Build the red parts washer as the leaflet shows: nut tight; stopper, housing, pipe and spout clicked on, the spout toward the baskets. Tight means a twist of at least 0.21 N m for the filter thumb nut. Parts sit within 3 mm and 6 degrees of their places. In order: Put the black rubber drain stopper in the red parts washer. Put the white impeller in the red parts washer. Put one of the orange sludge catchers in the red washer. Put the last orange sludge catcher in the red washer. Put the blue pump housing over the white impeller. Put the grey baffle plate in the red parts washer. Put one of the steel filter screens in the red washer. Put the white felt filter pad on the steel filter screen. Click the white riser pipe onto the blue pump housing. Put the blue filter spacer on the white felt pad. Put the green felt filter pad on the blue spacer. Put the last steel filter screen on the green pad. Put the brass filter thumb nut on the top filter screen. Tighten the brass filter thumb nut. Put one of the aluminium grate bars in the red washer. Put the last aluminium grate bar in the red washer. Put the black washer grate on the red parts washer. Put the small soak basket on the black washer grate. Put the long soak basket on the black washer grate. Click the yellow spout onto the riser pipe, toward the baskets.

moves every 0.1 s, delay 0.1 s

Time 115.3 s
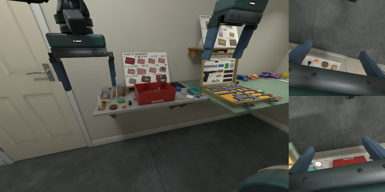C527 R556508325501600500404501471110e597485271 L460527316499600500404499471110e416485258 E483528

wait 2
R502500500500501500500
R506500499501502501500
R511501498501503502500
R514502498501504502500
R517503497501506503500e512506490
R520504496501507504500e514507486
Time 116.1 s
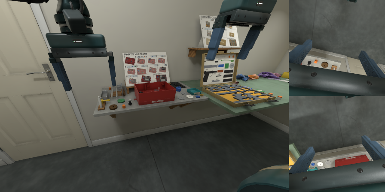C527 R560508324498600501403499475110e600487269 L460527316499600500404499471110e416485258 E483528

R523505495502507505500e517511486
R525508495502508505500e519515487
R526510495501509506500e520518486
R526513494500509507500e521520487
R525516494500508507500e522524487
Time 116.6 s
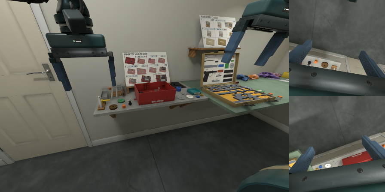C527 R572511322490599505401490489110e609494262 L460527316499600500404499471110e416485258 E483528

R523519495500508508500e522527489
R520522495500507508500e521530490
R516525496499506509500e519531492
R512527497498505509500e517532496
R508528498497504509500e516534499
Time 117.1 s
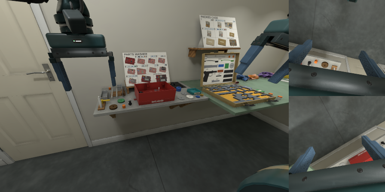C527 R583522319475597507403475502110e620509256 L460527316499600500404499471110e416485258 E483528

R503529499497503508500e513534502
R498529500496502508500e510532505
R493528501496500507500e508532508
R488526501496498506500e506532512
R483525502496496505500e503530517
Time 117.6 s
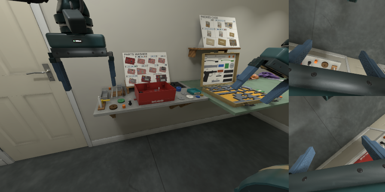C527 R584537319461592503408461509110e627526257 L460527316499600500404499471110e416485258 E483528

R479523503496495503500e500525521
R475520503496494502500e499524523
R471517502497493501500e496519525
R469514502498492500500e495514526
R469511501499492498500e492511526
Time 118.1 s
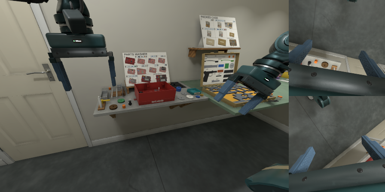C527 R573548320456589494410456503110e627539268 L460527316499600500404499471110e416485258 E483528

R469508500500492497500e490507526
R470506499501492496500e490501525 Le499499500
R471505498502492494500e489496524 Le500501500
R472503497503492493500e486492524
R474501496503492492500e486488523
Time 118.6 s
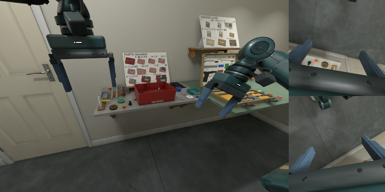C527 R558553320463592488408461490110e622542281 L460528316499600500404499471110e415486258 E483528

R479501495503494492500e487486519
R482500495504495491500e488484516
R484500496504495491500e489484514
R487500496504496492500e489483511
R490500496504497492500e491483508
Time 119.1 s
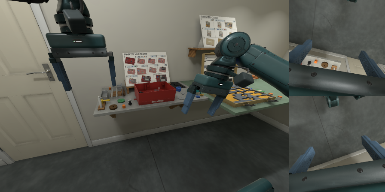C527 R547553318479597490405477478110e616535291 L460527316499600500404499471110e416485258 E483528

R492499496504497492500e492485507
R494499497504498492500e492485506
R496499498504499493500e494486503
R497499498504499494500e496487501
R498499499503499495500
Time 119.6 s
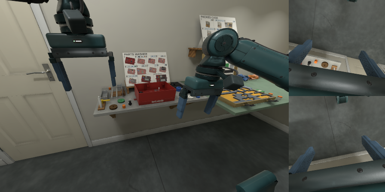C527 R543553316494600496404493473110e611526295 L460527316499600500404499471110e416485258 E483528

R499500499502499496500
R499500499e498493499
R499500499501500499500
R500499500
hold
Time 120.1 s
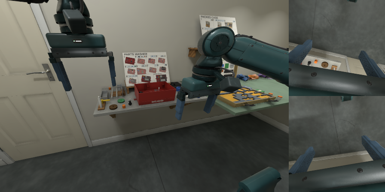C527 R542553316500600500404500471110e609522295 L460527316499600500404499471110e416485258 E483528

hold
hold
L494503495
L487507489
L475513480
L467517473e463505474
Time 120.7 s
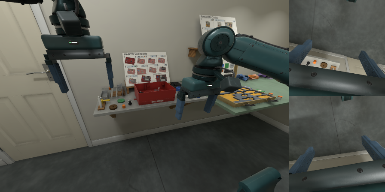C527 R542553316500600500404500471110e609522295 L458529314499600500404499471110e412486256 E483528

L461520469e460508468
L459521467e459512466
L458522466e460516464
L458522466e462520464
L459522466e464524463
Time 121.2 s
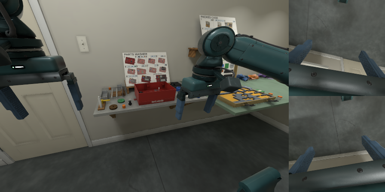C527 R542553316500600500404500471110e610522295 L438539298500600500404500471110e392491240 E483528

L459522466e467528462
L460521467e470531462
L463519470e475533465
L471514477e482527473
L481510485e489519482
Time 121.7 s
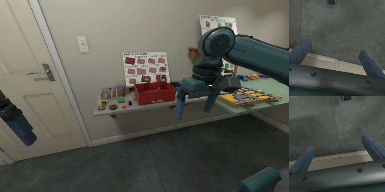C527 R542553316500600500404500471110e610522295 L418550281500600500404500471110e375506220 E483528

L491504493
hold
hold
L500500500
hold
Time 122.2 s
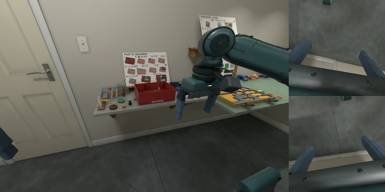C527 R542553316500600500404500471110e609522295 L413553277500600500404500471110e372511216 E483528

R500496500e499496501 L500496500e500496499
R500489500e499489501 L500489500e500489499
R500481500e499481500 L500481500e500482499
R500475500e499477500 L500475500e500479500
R500475500e499477501 L500475500e500478500
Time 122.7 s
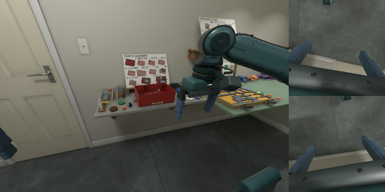C527 R542552316500600500404500471110e609523295 L413552277500600500404500471110e372512216 E483528

R500476500e499477501 L500476500e500477500
R500478500e500477500 L500478500e500478499
R500479500e500478500 L500479500e500479499
R500479500e500479500 L500479500e500479500
R500479500e500479501 L500478500e500479500
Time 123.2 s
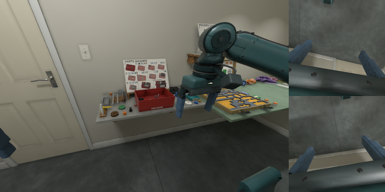C527 R542551316500600500404500471110e609522295 L413551277500600500404500471110e372512216 E483528

R500479500e500479500 L500479500e500479500
R500481500e500480500 L500481500e500480499
R500487500e501483500 L500487500e499483499
Re501490500 Le499490500
hold
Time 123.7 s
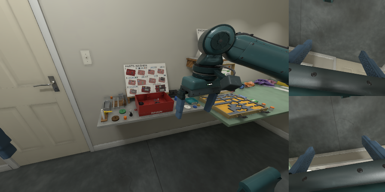C527 R542552316500600500404500471110e609523295 L413552277500600500404500471110e372512216 E483528

hold
R500499500
hold
hold
B503498500
B509494500
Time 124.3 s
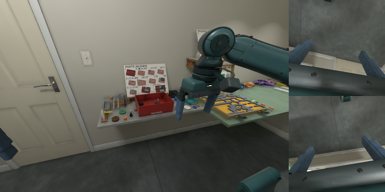C527 R542553316500600500404500471110e609522295 L413553277500600500404500471110e372511216 E483528

B516489499
B522484499
B527480499
B532477499
B537474498
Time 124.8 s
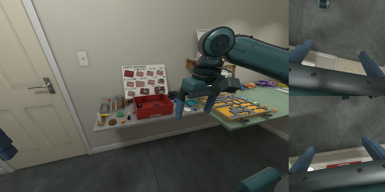C527 R542553316500600500404500471110e609522295 L413553277500600500404500471110e372511216 E483528

B542470498
B546468498
B549465497
B552463497
B554461497
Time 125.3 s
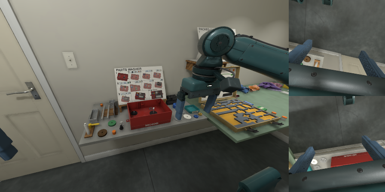C527 R542553316500600500404500471110e609522295 L413553277500600500404500471110e372511216 E483528

B555461498
B556461498
B557460498
B556460497
B554461497
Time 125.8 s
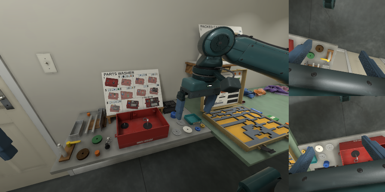C527 R542553316500600500404500471110e610522295 L413553277500600500404500471110e372511216 E483528

B552463497
B549465498
B546468498
B542470498
B538473498
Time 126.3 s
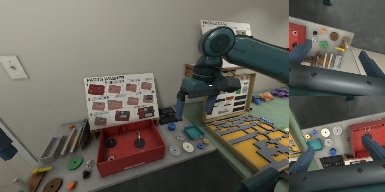C527 R542553316500600500404500471110e609522295 L413553277500600500404499471110e372511215 E483528

B533477499
B527481499
B521485499
B516489499
B510493499
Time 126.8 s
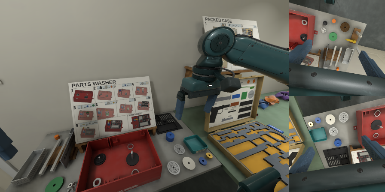C528 R542553316500600500404500471110e609522294 L413553277500600500404499471110e372511215 E483528

hold
hold
hold
hold
hold
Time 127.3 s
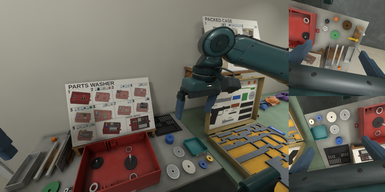C527 R542553316500600500404500471110e609522295 L413553277500600500404500471110e372511216 E483528

hold
hold
E503503
E520517
E545538
E565555
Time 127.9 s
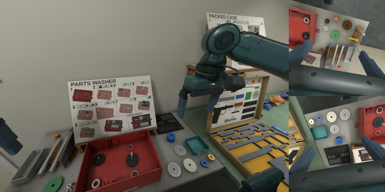C529 R545552314500600500403500475110e612521291 L415552280500600500403500475110e372511220 E485529

E566555
E546539
hold
hold
hold
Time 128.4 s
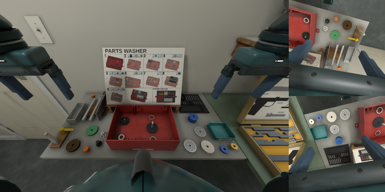C542 R566547301500600500400500500110e625516262 L431547302500600500400500500110e374506255 E500542

hold
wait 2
L506500498500500500460
L511503497500500500460
L515518496500500500460
L516536496500500500460e500509512
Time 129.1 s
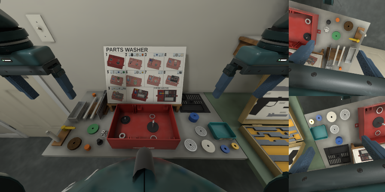C542 R567547301500600500400500501110e625516261 L434548301499600500400499501095e375505256 E500542

L516547496500501500460e499513515
L514548497500501500460e500511515
L513548497501500500460e502508515
L512548498501500499468e503508515
L510549498e504511517
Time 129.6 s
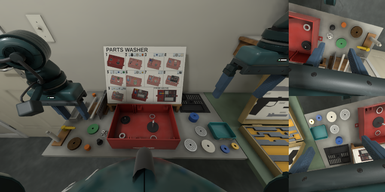C542 R567547301500600500400500501110e625516261 L442572299499600500400499501050e376509264 E500542

L508549498500500500500e503519521
L507549498e503522522
L506548499e502526520
L504541500e502524516
L502532500e501517511
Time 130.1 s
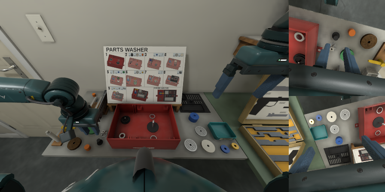C542 R567547301500600500400500501110e625516261 L446597298499600500400499502032e378518275 E500542

L500518500
L500507500
hold
hold
L500511499e499512502
L501523497e499520505
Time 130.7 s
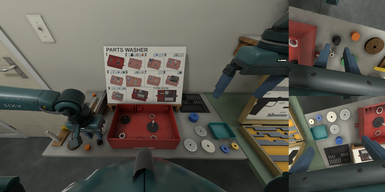C542 R567547301500600500400500501110e625516261 L446604298500600500400500502032e379523278 E500542

L501527497e502519507
L501521499e502510506
L500512500
hold
hold
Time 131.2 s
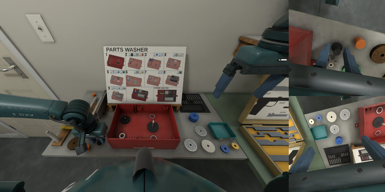C542 R567547301500600500400500501110e625516261 L447614297500600500400500502032e380530281 E500542

hold
L500500500500500500469
hold
hold
hold
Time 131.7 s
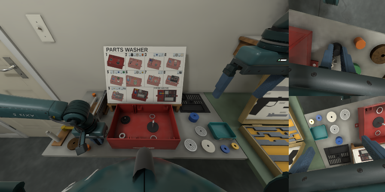C542 R567547301500600500400500501110e625516261 L447615297500600500400500502016e380530281 E500542

hold
hold
L500494500
L500485500
L502473500
L504463500
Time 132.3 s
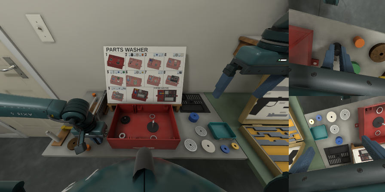C542 R567547301500600500400500501110e625516261 L447612297500600501400500502014e379529280 E500542

L508455501
L513452502e507475501
L522455504e516473511
L531462506e524472519
L539478508e533478528
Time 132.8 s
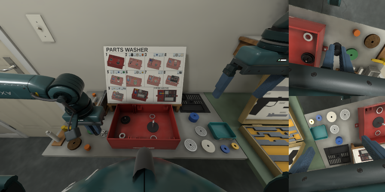C542 R567547301500600500400500501110e625516261 L452590298500600501400500502014e382518280 E500542

L543499509e540487534
L539520508
L527535507
L515540504
L506535502
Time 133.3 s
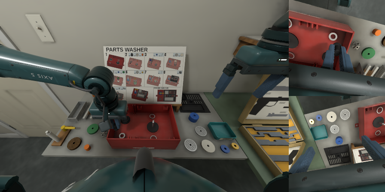C542 R567547301500600500400500501110e625516261 L471591302499600500400499502014e400514295 E500542

L502525501
L500515501
L500508500
hold
hold
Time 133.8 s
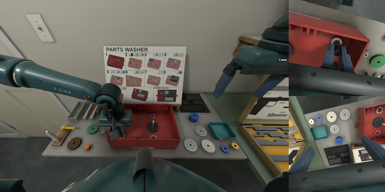C542 R567547301500600500400500501110e625516261 L473603303500600500400500502014e403521299 E500542

hold
L500502498
L501505497
L501507497
L500507499
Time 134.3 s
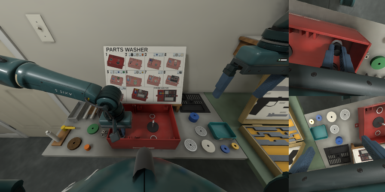C542 R567547301500600500400500501110e625516261 L473605302500600500400500502015e404521300 E500542

L500508500e502501502
L500510500
L500512501
L500515501
L500515501
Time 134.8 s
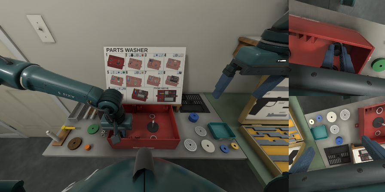C542 R567547301500600500400500501110e625517262 L473607302500600501400500502015e405522301 E500542

hold
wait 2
L500509500500500500500
L500505500
L500502500
L500498500
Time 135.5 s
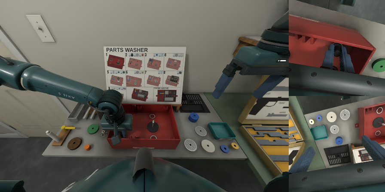C542 R567547301500600500400500501110e625516261 L473608302500600501400500502015e405522301 E500542

hold
hold
hold
hold
L500498500500500500525
hold
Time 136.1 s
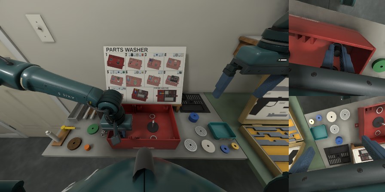C542 R567547301500600500400500501110e625516261 L473608302500600501400500502015e405522300 E500542

hold
hold
hold
hold
L500497500
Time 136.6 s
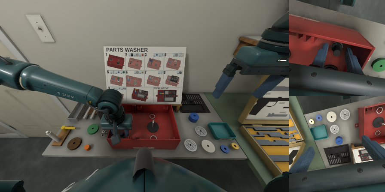C542 R567547301500600500400500501110e625516261 L473607302500600501400500502040e404522300 E500542

L500485499
L499470499500499500500
L496461500500493500500
L493460502500487500500e487477484
L491468502500482500500
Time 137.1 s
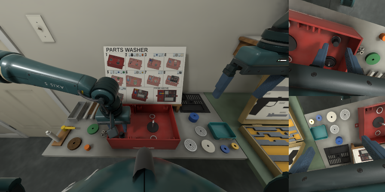C542 R567547301500600500400500501110e625516261 L472594302500600501400500495040e402517297 E500542

L490479502500480500500
L489487502499480500500
L489490503499480500500
L490493503500480500500
L490495503500480500500
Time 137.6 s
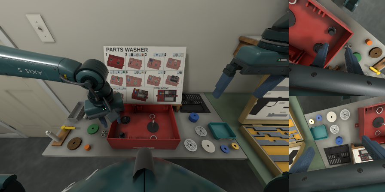C542 R567547301500600500400500501110e625516261 L467585303500600501408500461040e396511291 E500542

L489497503500480500500
L489498503500480500500e491497491
L489500503500480500500e492497491
L490501503500480500500e492499492
L489502503500480500500e492501493
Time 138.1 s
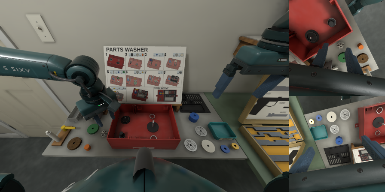C542 R567547301500600500400500501110e625516261 L461583305500600501428500430040e391510286 E500542

L489503503500480500500
L489505502500480500500
L490507502500480500500
L490509503500480500500
L489510503500480500500
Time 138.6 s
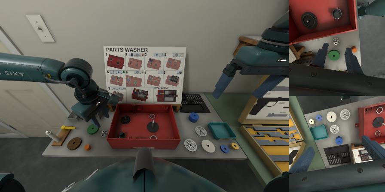C542 R567547301500600500400500501110e625516261 L456586306500600501458500409040e387512283 E500542

L489513503500480500500
L490515503500480499500
L490522503500480500500e495507498
L490528503500481500500e496508500
L492533502500486500500
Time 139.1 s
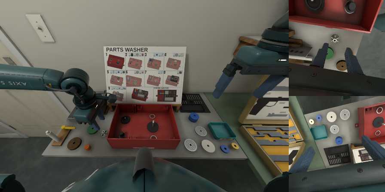C542 R567547301500600500400500501110e625516261 L450595308500600500493500400040e384516281 E500542

L495533502501492500500
L498522501501497500500e500515505
L500508500500499500500
hold
hold
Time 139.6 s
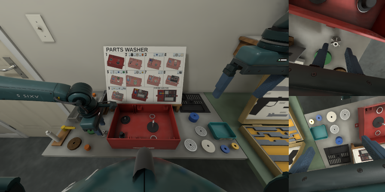C542 R567547301500600500400500501110e625516261 L449606308500600500504500400040e384522283 E500542

L499508501500500500505
L498517502
L498523502e500516505
L499522501e499519504
L499518501e500515503
L500514500
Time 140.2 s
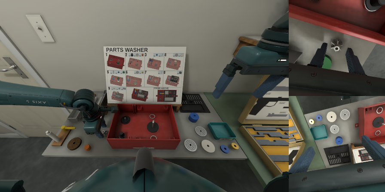C542 R567547301500600500400500501110e625516261 L448614309500600500504500400045e384528285 E500542

L500508500
hold
hold
hold
L500500500500500500460
L500500500500500500460
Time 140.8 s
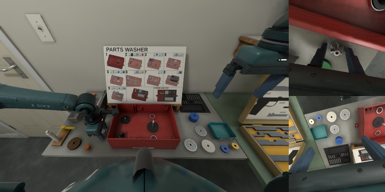C542 R567547301500600500400500501110e625516261 L448617309500600500504500400045e384530286 E500542

L500500500500500500460
L500500500500500500465
hold
hold
L500494500
L500484500
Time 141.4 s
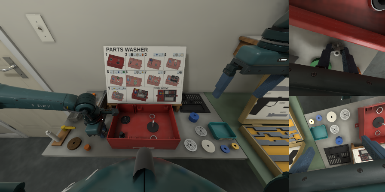C542 R567547301500600500400500501110e625516261 L448617309500600500504500400026e384530286 E500542

L502471501
L504460502
L509452504500501500500
L514450507e508475501
L521453512500502500500e516474509
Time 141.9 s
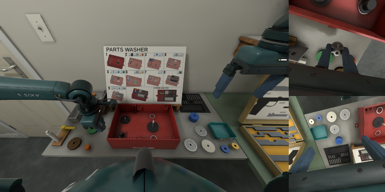C542 R567547301500600500400500501110e625516261 L450601310500600501504501400026e383523283 E500542

L528459517499502500500
L535472522499503500500
L540489526500503500500
L538510524500503500500
L530529519
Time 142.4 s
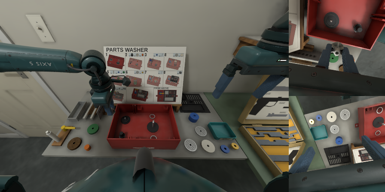C542 R567547301500600500400500501110e625516261 L465584319500600500500500400026e396514293 E500542

L518538512e521514518
L508536506
L502526502
L500516500
L500508501
